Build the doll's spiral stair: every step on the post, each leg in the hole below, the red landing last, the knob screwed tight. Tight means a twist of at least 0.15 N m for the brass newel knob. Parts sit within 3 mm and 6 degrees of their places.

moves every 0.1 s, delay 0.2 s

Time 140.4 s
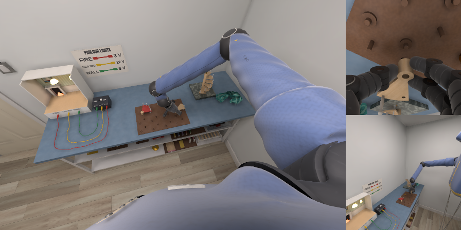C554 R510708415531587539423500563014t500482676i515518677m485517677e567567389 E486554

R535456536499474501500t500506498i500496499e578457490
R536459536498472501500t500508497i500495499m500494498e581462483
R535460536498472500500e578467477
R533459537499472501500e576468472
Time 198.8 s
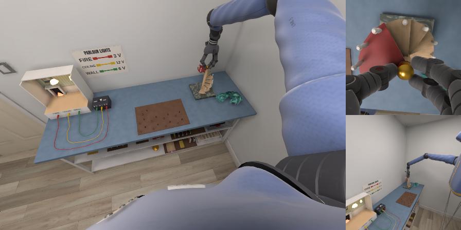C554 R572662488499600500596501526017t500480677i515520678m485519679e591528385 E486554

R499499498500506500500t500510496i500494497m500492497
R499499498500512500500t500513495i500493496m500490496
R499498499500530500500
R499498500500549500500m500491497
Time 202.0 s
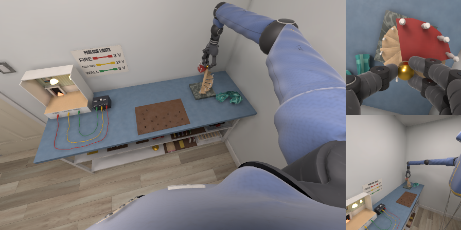C554 R574662487500600500454500589013t500482677i515517677m485517678e600560383 E486554

R499498498500501500500t500519492i500490496m500486494
R499498498500504500500t500525488i500484494m500480492
R499498498501509499500t500526487m500479491e492499503
R499498498501515499500i500484494e492496503
R500498498500518500500e490493503
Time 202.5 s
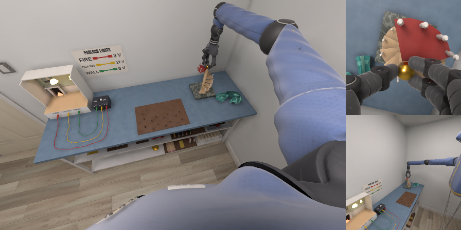C554 R574662487500600500461500592012t500482677i515516677m485517678e601560383 E486554

R500498498500519500500
R500498498500519500500e489496505
R500498498500519500500e489494505
R500498498500513499500
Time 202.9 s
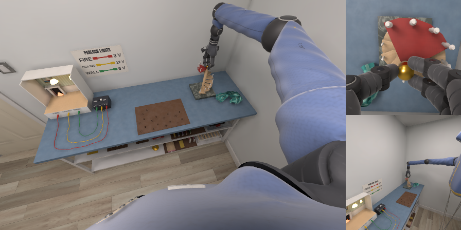C554 R573662487500600500486500599012t500482676i515516677m485518678e601557383 E486554

hold
hold
R500497498t500520491i500489496m500483493
Rt500507498i500496499m500494498e488499504
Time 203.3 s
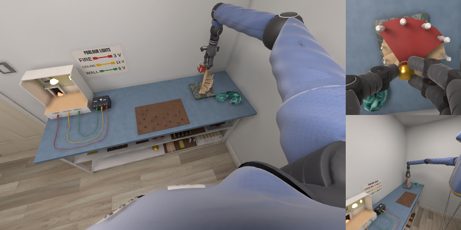C554 R573662487500600500496500600012t500482676i515516677m485518678e601555383 E486554

Rt500499500i500501500m500501500
R500495498t500498500i500502500m500502500
R501487498t500497500i500503500m500503500e491494502
R501476497500500500500t500497500i500504500m500503500e494482503
R499465492503496498500t500488500i500513500m500510500e508470497
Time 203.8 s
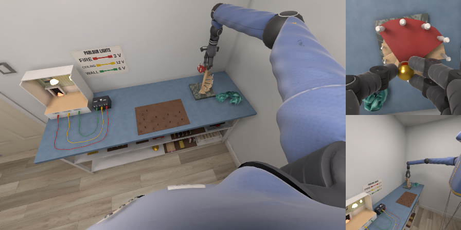C554 R573662487501600500497500600018t500480677i515518678m485521679e601553383 E486554

R498461486505492496500t500481499i500520500m500517499e519462492
R498465479508487494500t500480499i500520500m500519499e531467486
R498475474510484493500i500513500e538478481
R497475473513481493500t500494500
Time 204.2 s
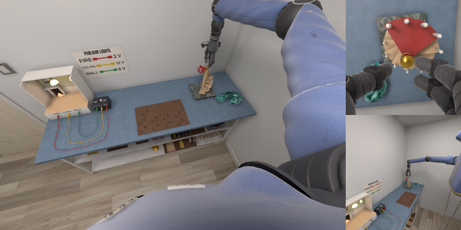C554 R573649484504600506489495599047t500464677i515533678m485533678e612538378 E486554

R497476470514479493500
R497475466516476493500
R497476466516476494500
R498478468515477496500e551506463
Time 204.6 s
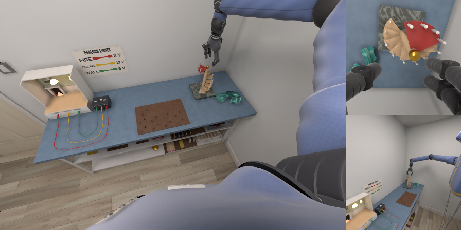C554 R573639473510596527461479589065t500455676i515542678m485543678e633530366 E486554

R498482475512482498500
R499488483508488499500
R498493492504493499500
hold
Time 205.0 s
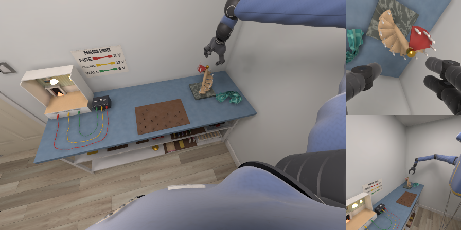C554 R571630463505588548435466568065t500455676i515542678m485543678e649531354 E486554

hold
hold
hold
hold
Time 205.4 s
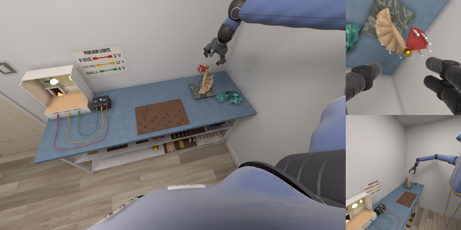C554 R571630462504586550432465565065t500455676i515542678m485543678e651532353 E486554

hold
hold
hold
hold
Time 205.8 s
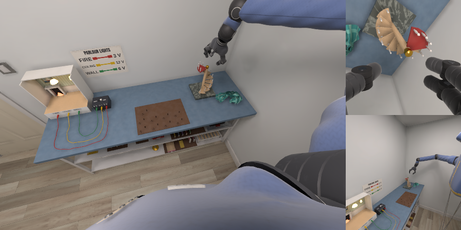C554 R571630462503587550432465565065t500455676i515542678m485543678e650532353 E486554

hold
hold
hold
hold
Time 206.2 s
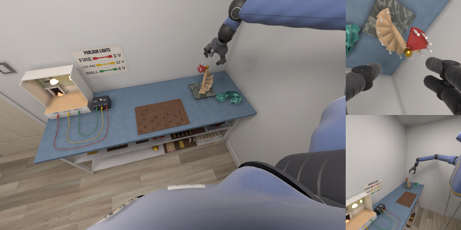C554 R571630462503587550432465565065t500455676i515542678m485543678e651532353 E486554

hold
hold
hold
hold
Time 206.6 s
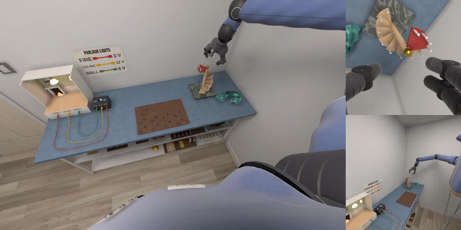C554 R571630462503587550432465565065t500455676i515542678m485543678e651532353 E486554

done
